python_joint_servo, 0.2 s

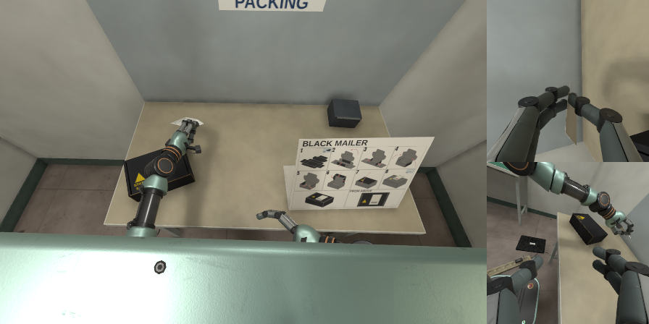R joints -53 4 138 65 -70 -21, 203 -46 1020, 26 85 -46, 92 -6 39, 75, tips 0 -46 145, 12 45 146, -12 46 147. L joints -6 4 93 49 -20 -47, 595 206 963, 93 -24 -29, -28 7 -96, 0, tips 0 7 145, 12 -5 146, -12 -6 146. Torso joints 851. Base. Head 2 62. Camera 114 2 1593, 47 1 -88, 3 -100 0
right.servo_j([-0.927, 0.067, 2.413, 1.133, -1.228, -0.372])
right.gripper.move(0.075)
right.move_thumb(0.000, -0.046, 0.145)
right.move_index(0.012, 0.045, 0.146)
right.move_middle(-0.012, 0.046, 0.147)
left.servo_j([-0.108, 0.073, 1.621, 0.856, -0.343, -0.828])
left.gripper.move(0.000)
left.move_thumb(0.000, 0.007, 0.145)
left.move_index(0.012, -0.005, 0.146)
left.move_middle(-0.012, -0.006, 0.146)
torso.move(0.851)
base.move(0.000, 0.000, 0.000)
head.move(0.032, 1.084)

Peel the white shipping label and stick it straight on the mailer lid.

right.servo_j([-0.925, 0.067, 2.412, 1.132, -1.229, -0.370])
right.move_thumb(0.000, -0.047, 0.145)
right.move_index(0.012, 0.046, 0.146)
right.move_middle(-0.012, 0.046, 0.146)
left.servo_j([-0.106, 0.072, 1.618, 0.855, -0.342, -0.827])
left.move_thumb(0.000, -0.002, 0.140)
left.move_index(0.012, 0.002, 0.143)
left.move_middle(-0.012, 0.000, 0.143)
base.move(0.000, 0.000, 0.002)
